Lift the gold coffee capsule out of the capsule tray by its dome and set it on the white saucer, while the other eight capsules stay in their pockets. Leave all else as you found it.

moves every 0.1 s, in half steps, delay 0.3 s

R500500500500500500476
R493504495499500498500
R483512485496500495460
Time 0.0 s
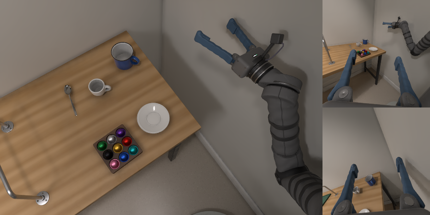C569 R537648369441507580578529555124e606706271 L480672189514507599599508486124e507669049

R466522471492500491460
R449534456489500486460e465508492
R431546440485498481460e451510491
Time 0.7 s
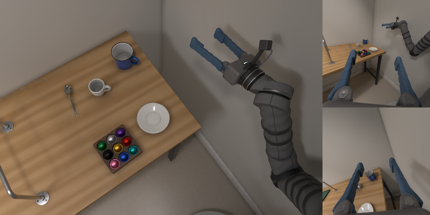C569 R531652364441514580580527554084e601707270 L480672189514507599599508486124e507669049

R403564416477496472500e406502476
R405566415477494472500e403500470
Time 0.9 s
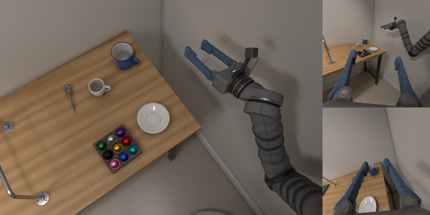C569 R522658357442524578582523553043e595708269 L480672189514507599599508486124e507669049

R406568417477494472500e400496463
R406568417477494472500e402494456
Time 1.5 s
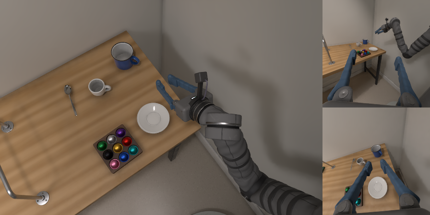C569 R499674337448550569584513553027e573709262 L480672189514507599599508486124e507669049

R409574417476492473500
R410576418477492475500
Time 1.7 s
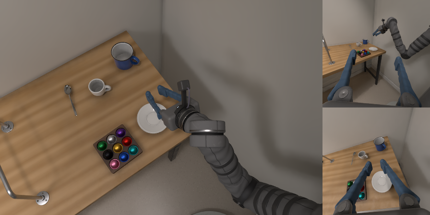C569 R491680330451558565584510554027e566708258 L480672189514507599599508486124e507669049

R410578418477492475500
R417578423478492476500
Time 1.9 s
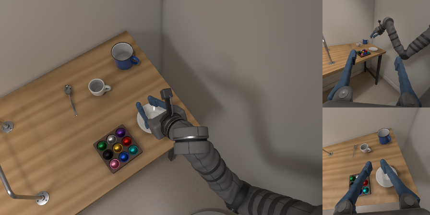C569 R484686323454565561583507555027e559707254 L480672189514507599599508486124e507669049

R426574429479492478500
R438566440482494481500
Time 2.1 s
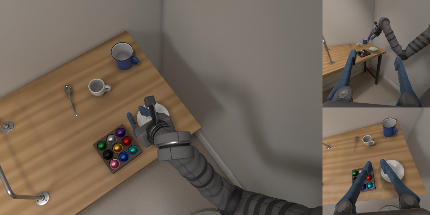C569 R478690318457570557583505556027e553705250 L480672189514507599599508486124e507669049

R451560452486494486500
R464548465490496490500
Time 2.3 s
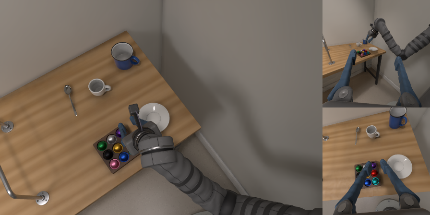C569 R471697312461577551582503557027e548703246 L480672189514507599599508486124e507669049

R474538477
R482526484
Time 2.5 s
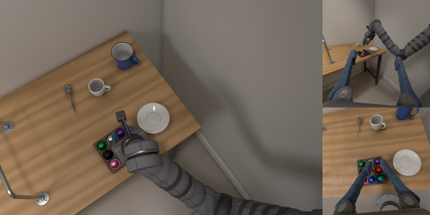C569 R464704305466583545581501559027e544701244 L480672189514507599599508486124e507669049

R488516489
hold
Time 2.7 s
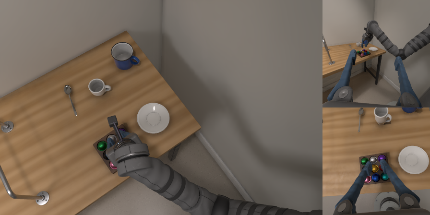C569 R461709301469585542580500560027e543700243 L480672189514507599599508486124e507669049

hold
hold
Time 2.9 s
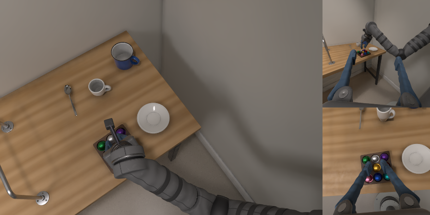C569 R459711300470586541580500560027e542700243 L480672189514507599599508486124e507669049

R500502500
R500512500
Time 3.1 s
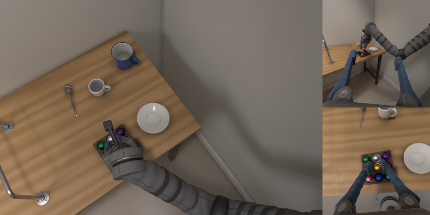C569 R458712299470586541580500560027e543700243 L480672189514507599599508486124e507669049

R500524500
R500532500
R500536500e516510500
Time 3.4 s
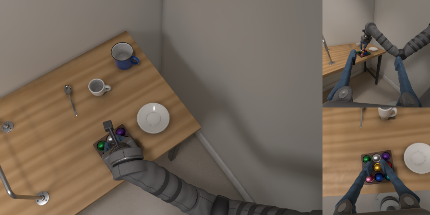C569 R458712299469586541580500561027e543700243 L480672189514507599599508486124e507669049

R499534498
R499532498
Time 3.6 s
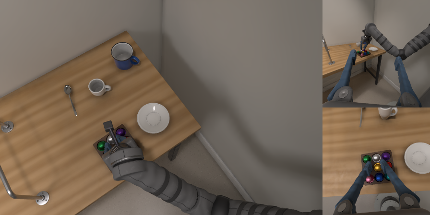C569 R458714299469586541580500560027e543701243 L480672189514507599599508486124e507669049

R500526500
R500522500
